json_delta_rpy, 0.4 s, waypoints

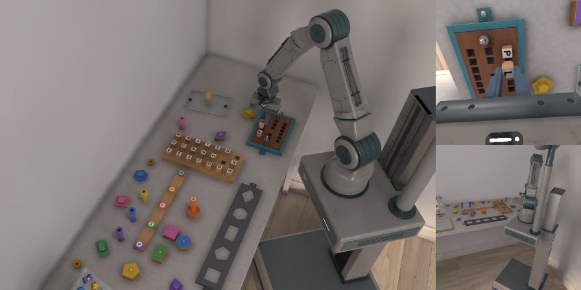R 226 -374 82, -1 0 -100, 81 -59 -1, 18. Base. Camera 771 822 1413, -19 -63 -75, -97 24 5

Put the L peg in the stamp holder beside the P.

{"arm": {"position": {"x": -1.0, "y": -0.9, "z": -20.6}, "rotation": {"roll": 0.0, "pitch": 0.0, "yaw": -0.1}, "grip": 0.00}, "base": {"forward": 0.1, "left": 0.0, "turn_left": 0.0}}
